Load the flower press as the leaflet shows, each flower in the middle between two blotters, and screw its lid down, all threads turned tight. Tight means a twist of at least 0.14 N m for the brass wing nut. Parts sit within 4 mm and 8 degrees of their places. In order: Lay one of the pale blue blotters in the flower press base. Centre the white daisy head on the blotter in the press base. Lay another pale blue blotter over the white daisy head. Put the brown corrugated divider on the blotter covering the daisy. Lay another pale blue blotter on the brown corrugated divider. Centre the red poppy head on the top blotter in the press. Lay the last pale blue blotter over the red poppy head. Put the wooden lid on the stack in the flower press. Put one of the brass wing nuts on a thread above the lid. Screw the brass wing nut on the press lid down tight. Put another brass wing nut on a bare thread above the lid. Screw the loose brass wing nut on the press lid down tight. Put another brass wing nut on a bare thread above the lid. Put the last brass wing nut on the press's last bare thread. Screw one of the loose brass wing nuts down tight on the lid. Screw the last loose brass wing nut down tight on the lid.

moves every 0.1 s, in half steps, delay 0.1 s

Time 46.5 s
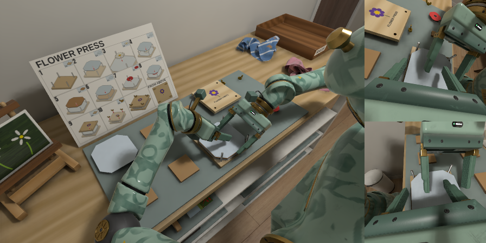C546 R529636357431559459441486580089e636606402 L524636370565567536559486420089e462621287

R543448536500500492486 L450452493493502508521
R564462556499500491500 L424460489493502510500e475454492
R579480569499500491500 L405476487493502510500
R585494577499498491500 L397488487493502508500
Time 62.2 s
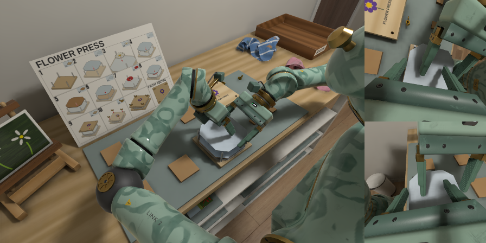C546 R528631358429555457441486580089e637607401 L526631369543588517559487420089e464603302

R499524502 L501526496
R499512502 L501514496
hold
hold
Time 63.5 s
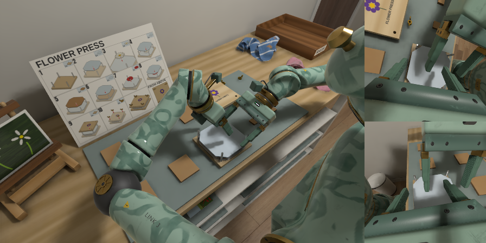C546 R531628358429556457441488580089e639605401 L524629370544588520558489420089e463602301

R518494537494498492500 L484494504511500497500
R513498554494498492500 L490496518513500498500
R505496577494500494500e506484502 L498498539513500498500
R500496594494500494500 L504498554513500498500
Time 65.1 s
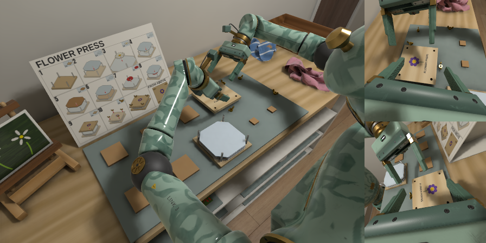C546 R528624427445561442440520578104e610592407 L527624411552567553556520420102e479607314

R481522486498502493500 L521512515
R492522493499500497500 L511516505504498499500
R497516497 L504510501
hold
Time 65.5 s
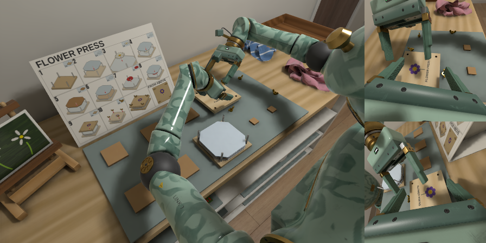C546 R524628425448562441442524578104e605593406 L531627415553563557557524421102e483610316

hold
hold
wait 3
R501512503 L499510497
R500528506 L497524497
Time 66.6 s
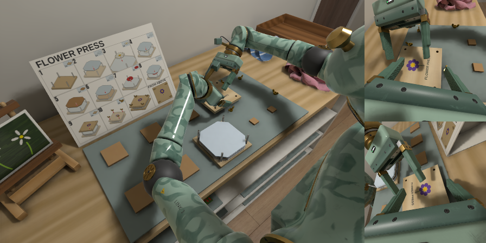C546 R524637426447562442442524578104e603597405 L530635414553563558557524422102e484615314

R500516500 L501514498
hold
hold
R501498498501500498478 L501500498500500500480
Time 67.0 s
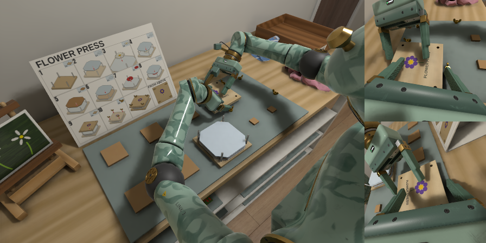C546 R524641427447562442442524578104e602599405 L530639414553562558557524422102e485617313

hold
hold
hold
R502496492 L496494505
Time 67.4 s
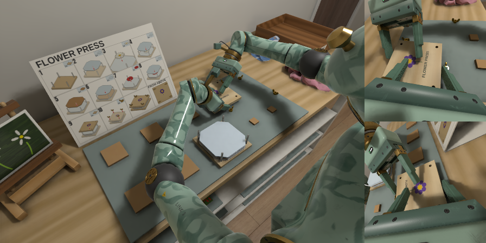C546 R524641427447563443443523579083e602598405 L531640413553563557557523421083e485617313

R502484492 L496482505
R501470490 L496466505
R502450482 L495448496
R503436471 L495436484
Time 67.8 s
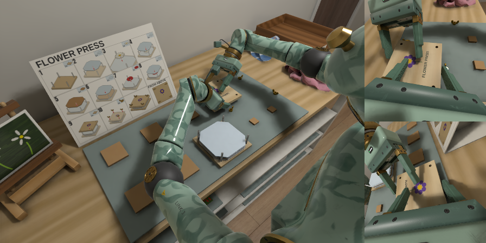C546 R524638427447563443443523579083e602597405 L531637413553563556557523421083e484616314

R503440444 L494438458
R501454416 L494452433
R500472398 L494472412
R501486387 L495486402
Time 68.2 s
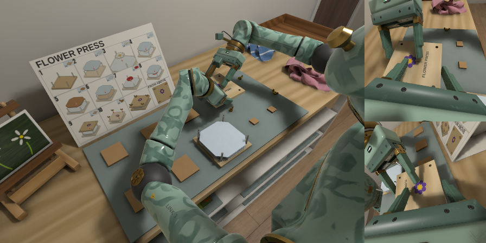C546 R524627418447563444443523579083e612595407 L531626404553563556557523421083e476613309

R501494381 L494494398e453530429
R501496381 L495496396
R501498381496496499500 L492496397
R503498384 L493498400
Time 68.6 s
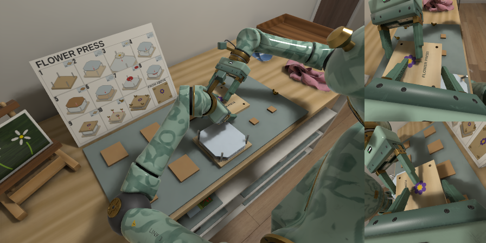C546 R523625396446563444443522579083e622599406 L530624382553563557557524421083e466619295

R502500392 L495500408
R502500404 L495500421
R503500430 L496500446
R504500453 L495500469
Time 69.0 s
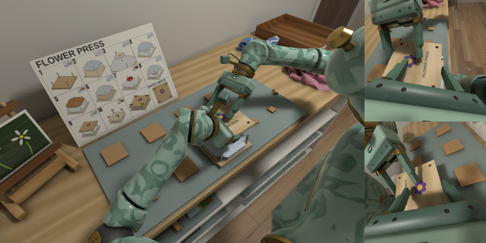C546 R523625376446563444443522579083e625602405 L530625361553563557557524421083e459621280

R504502472
R503500484 L496498501
hold
hold
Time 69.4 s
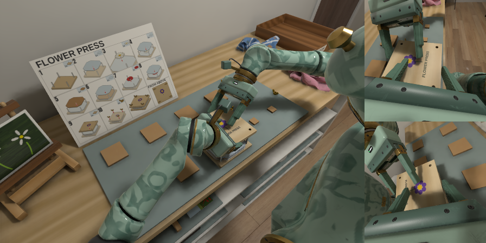C546 R523625371446563443443523579083e624603405 L530625356553563556556523421083e458621276

hold
R504504489 L496502505504494501500
R504510489497494497500 L498506506504492499500
R504514489 L496510505
R503514490498494499500 L496512507
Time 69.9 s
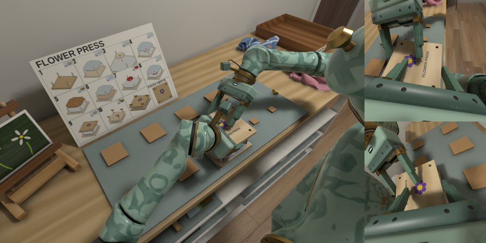C546 R523627370448563443442523578083e624603405 L530626356552563558558523422083e458622276

R503514490 L496512507
R503512490 L496510507
R503512490 L494510506
R503512490 L494508505
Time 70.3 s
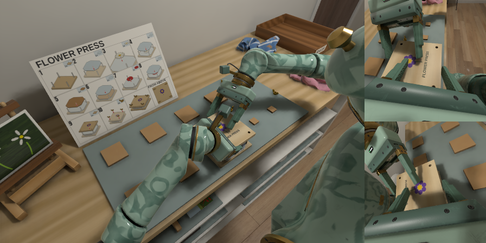C546 R523630370448563442441522578083e624604405 L530629356552563558558523422083e459624274

L496504505
hold
R505500491 L496498507
hold
R505502491
R503510490 L496508505
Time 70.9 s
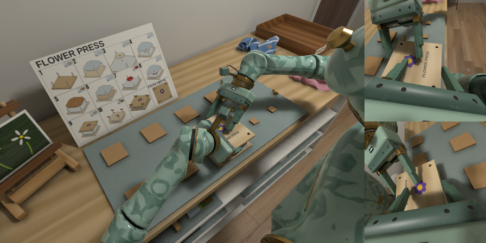C546 R523631370448563442441522578083e624605404 L530631356552563558558523422083e459625273

R503520490e500504500 L496518505
R505524491 L494522505
R505522491 L494520506
R505514491 L496512505
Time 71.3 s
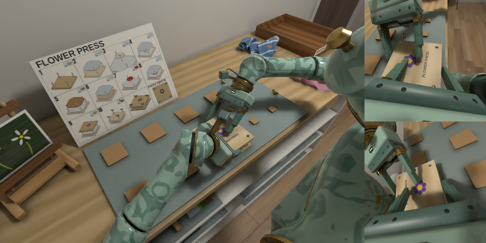C546 R523634370448563442441522578083e624606404 L530634356552562558558523422083e459627272

L496502505
R503500490
hold
hold
R499498496 L499496502
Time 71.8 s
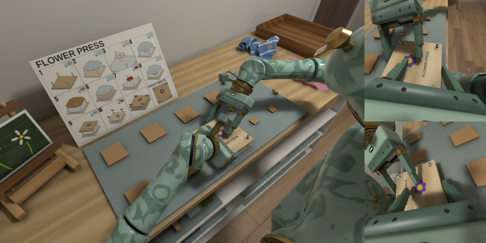C546 R523636370448563442441522578083e624607404 L530636356552562558558523422083e460628271

R498498499 L501496498
R498498499 L501498498501498503500
R500498500498500499522 L503498499501498503522
R501498498
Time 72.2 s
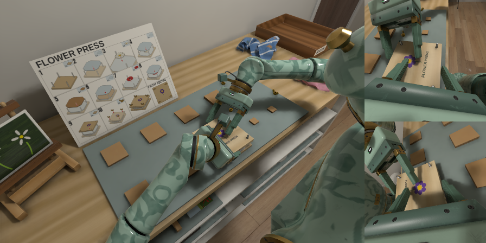C546 R522636370449563441441523577082e623607404 L530635356551563559559524423082e460628271

L500498500500500500500
hold
R500496500 L500496500
R502484501 L501484498
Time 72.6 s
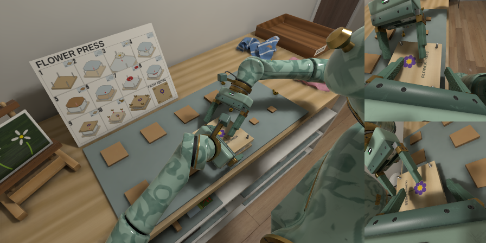C546 R522636370449562441441524577104e623607404 L530635356551563559559524423104e460627271

R502470501503498499500 L500468500
R506464506511496493500 L498454508
R510466514521494486500 L496448513499500497500
R514470523526492483500 L493462515494502492500
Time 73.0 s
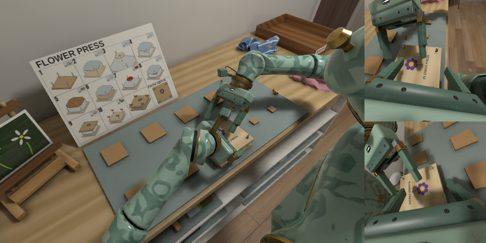C546 R523631371451565442440523577104e622603405 L530630357551563559559524423104e459625274

R520478531529490482460 L494486513486502483460
R525486541529490480460 L495504515482504478460
R528492551530492478460 L494514519480504477460
R532498560529492480465 L492532519486502483466
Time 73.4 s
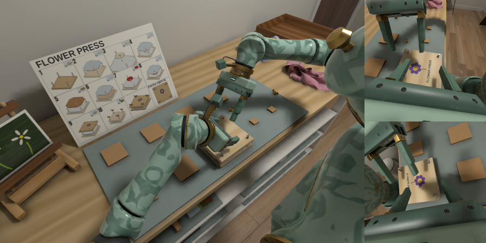C546 R527627378464582455438515577064e619592407 L528625360559562552560511420064e459623278

R534504565531490480500 L491546514492500491500
R535512563531490480500 L496544507
R532518560529490480500 L499532502
R528524551530492478500 L500516500
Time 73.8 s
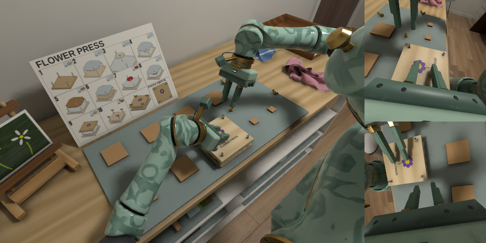C546 R534628391479594473434507575029e618583408 L527633363564560547559500419030e461627277

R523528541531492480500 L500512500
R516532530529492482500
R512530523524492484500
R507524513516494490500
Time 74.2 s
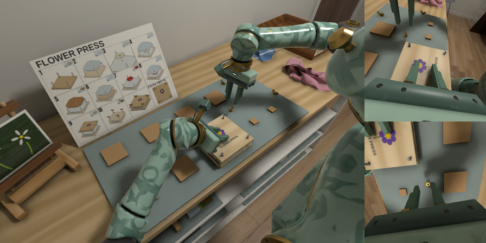C546 R539634401495600493430501572029e615579407 L527634364565559548559500419030e462627277

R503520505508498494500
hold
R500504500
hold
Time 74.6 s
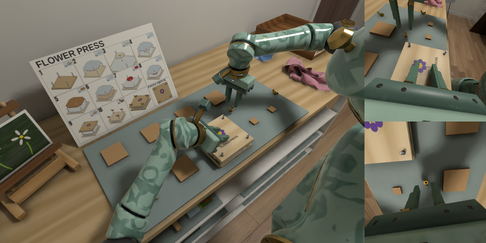C546 R540638402500600500429500570029e612578407 L527634364565559548559500419030e462627277

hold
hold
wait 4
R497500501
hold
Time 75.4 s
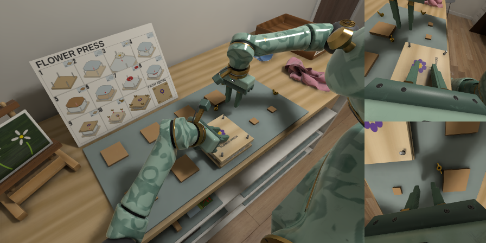C546 R540638402500600500429500570029e612578407 L527634364565559548559500419030e462627277

hold
hold
R506500495500494500500
R514500490500488500500
R524498482500478500500
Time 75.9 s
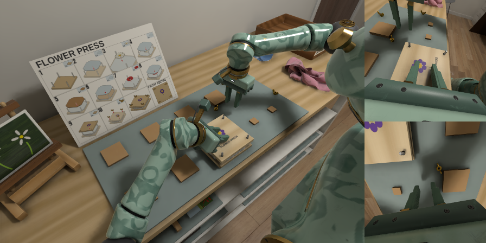C546 R540638402500600500427500569029e613578407 L527634364565559548559500419030e462627277

R532498477500468500500
R536500471500462500500
R537500469500462500500
R537500468498462499500
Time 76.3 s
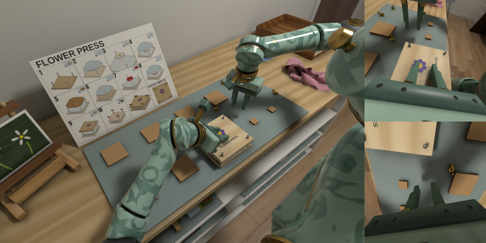C546 R546638397500600501414499552029e618578407 L527634364565559548559500419030e462627277

R539500468498462499500
R536500471501464498500
R530500476501468498500
R522500484498478499500
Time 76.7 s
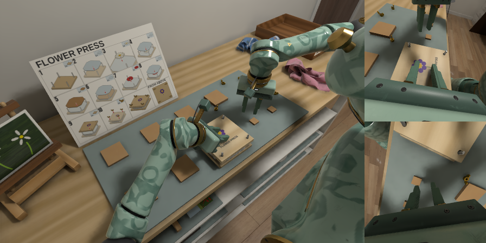C546 R554638391499600500403499526029e625577407 L527634364565559548559500419030e462627277

R514500490498488499500
R506500495500494500500
hold
hold
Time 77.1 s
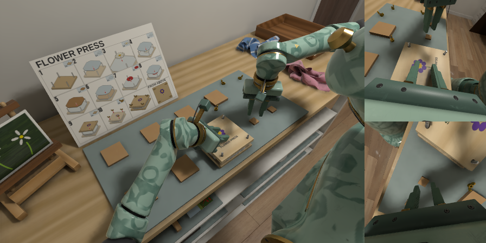C546 R557638388500600500401500515029e628576406 L527634364565559548559500419030e462627277

hold
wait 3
R502500501500506500500
R505500504500512500500
R510500507500522500500
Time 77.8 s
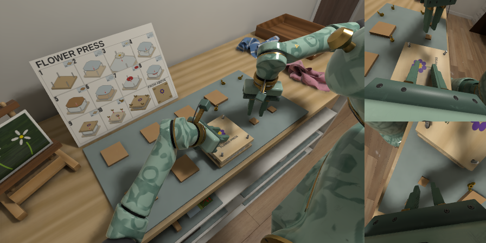C546 R557638388500600500401500516029e628577406 L527634364565559548559500419030e462627277

R514500509500530500500
R516500509500536500500
R515500511500538500500
R515500513500538500500
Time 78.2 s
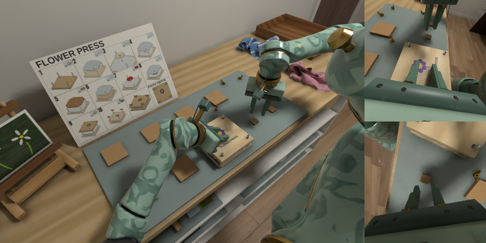C546 R560638390500600500407500536029e631578406 L527634364565559548559500419030e462627277

R515500513500538500500
R515500511500538500500
R516500509498538499500
R515500511498538499500
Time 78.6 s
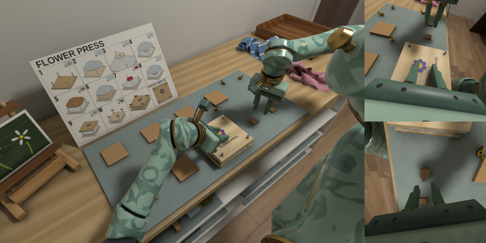C546 R563638392500600500421499561029e635579405 L527634364565559548559500419030e462627277

R515500511500538500500
R515500511501538498500
R515500511501538498500
R515500511500538500500
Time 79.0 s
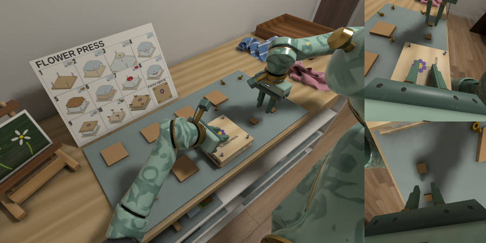C546 R567638394500600500441500581029e639580404 L527634364565559548559500419030e462627277

R515500511500538500500
R515500511500538500500
R515500511500538500500
R517500512500538500500
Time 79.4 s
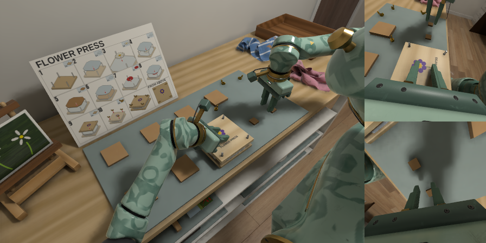C546 R570638397500600500466500594029e643581403 L527634364565559548559500419030e462627277

R517500512500536500500
R515500511500536500500
R515500511500538500500
R515500511500538500500e517496493
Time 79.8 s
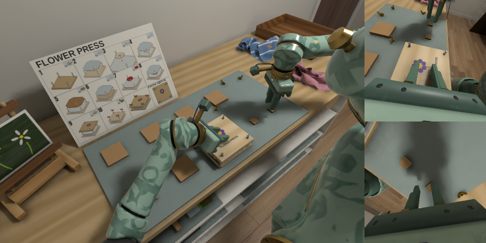C546 R574638399500600500493500600029e647582401 L527634364565559548559500419030e462627277

R515500511500538500500
R514500510500534500500
R512500508501530498500
R508500507501522498500
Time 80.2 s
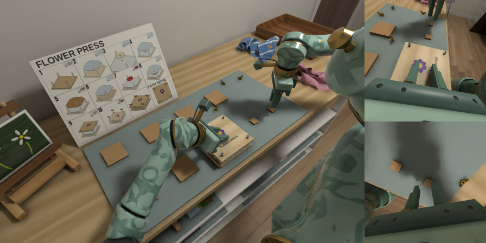C546 R577638401500600500521500598029e650582400 L527634364565559548559500419030e462627277

R505500504500512500500
hold
R500500500500502500500
hold
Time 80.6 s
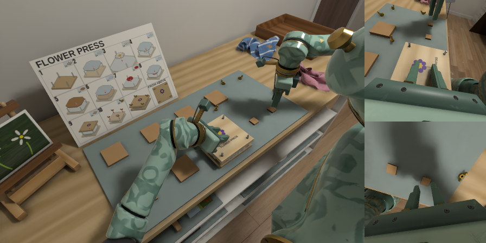C546 R578638402500600500532500595029e651582399 L527634364565559548559500419030e462627277

hold
hold
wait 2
R488500492
R472500481
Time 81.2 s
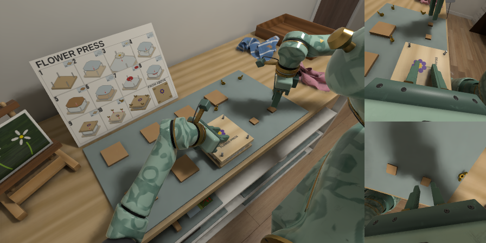C546 R578638402500600500532500595029e651582399 L527634364565559548559500419030e462627277

R449500463500502500500
R430500449500506500500
R425500443500506500500
R432500448500504500500
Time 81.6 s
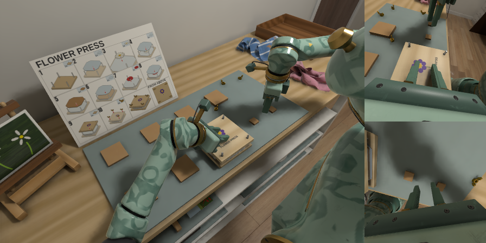C546 R566638394500600500535500594029e641583404 L527634364565559548559500419030e462627277

R451500464
R469500478
R486500490499502502500
hold
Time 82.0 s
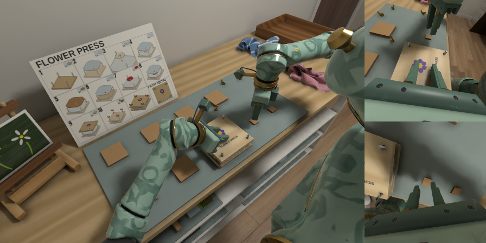C546 R557638386500600500536500593029e627583407 L527634364565559548559500419030e462627277

hold
hold
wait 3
R497486503500498500500
R494474505500494500500
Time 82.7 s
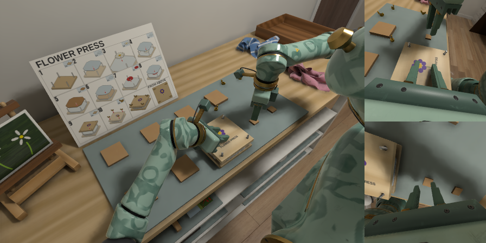C546 R557638386500600500537500593029e627584407 L527634364565559548559500419030e462627277

R490472505500484500500
R488476505500472500500
R482480509500464500500
R477482514500462500500
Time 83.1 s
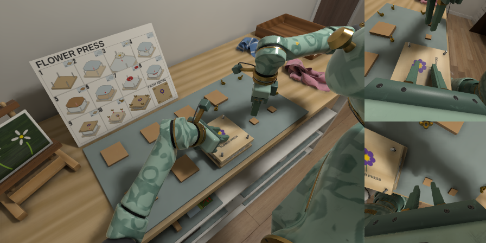C546 R555633387500600500525500597029e626580407 L527634364565559548559500419030e462627277

R472486515500460500500
R469488518500460500500
R464490520500462500500
R459492523500462500500
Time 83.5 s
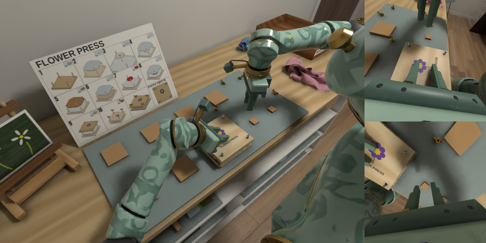C546 R550630390500600500496500600029e621577407 L527634364565559548559500419030e462627277

R455496524500462500500
R452498527500462500500
R454500528500462500500
R456504526502462501500
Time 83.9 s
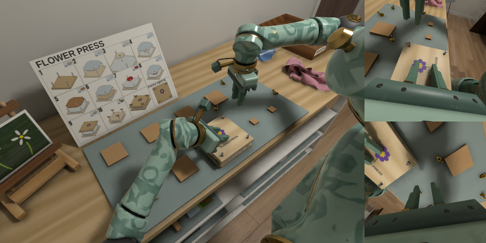C546 R540629396500600500469501595029e612574407 L527634364565559548559500419030e462627277

R459508523501462503500
R462508520499462502500
R469512518500462500500
R472514516500462500500
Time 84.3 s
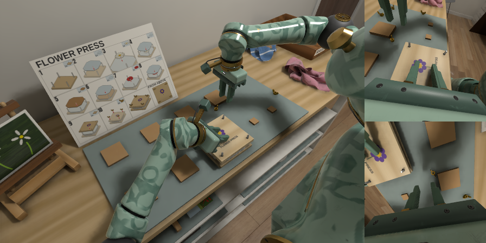C546 R532630401500600500443500582029e604573406 L527634364565559548559500419030e462627277

R477518514499460502500
R482520511502462501500
R487520507502466501500
R492518504500470500500
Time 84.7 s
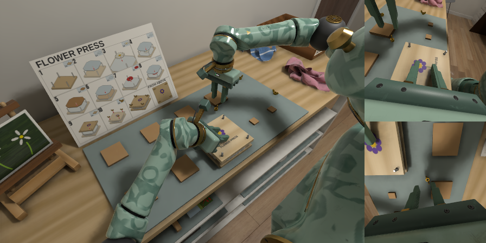C546 R527634404500600500422500563029e599574405 L527634364565559548559500419030e462627277

R497518503500480500500
R497516503500490500500
R497510501
R500504500
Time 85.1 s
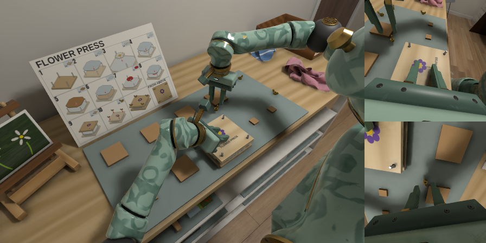C546 R525638404500600500413500550029e598576405 L527634364565559548559500419030e462627277

hold
hold
hold
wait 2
R502518501500502500500
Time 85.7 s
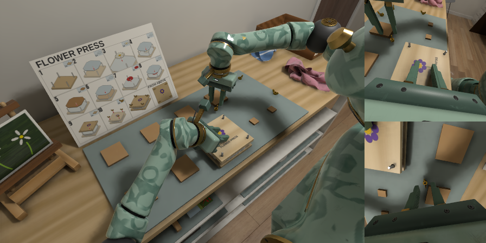C546 R525638404500600500413500550029e598576405 L527634364565559548559500419030e462627277

R506538502499506502500
R503544503
R501536503500502500500
R500520500
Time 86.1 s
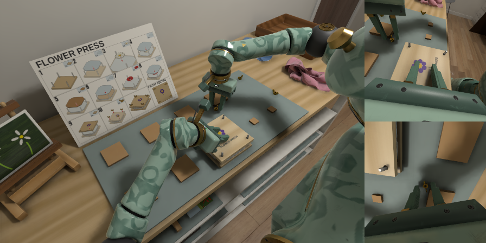C546 R526645405500600499414500552029e599580406 L527634364565559548559500419030e462627277

R500508500
hold
R500500500500500500472
hold
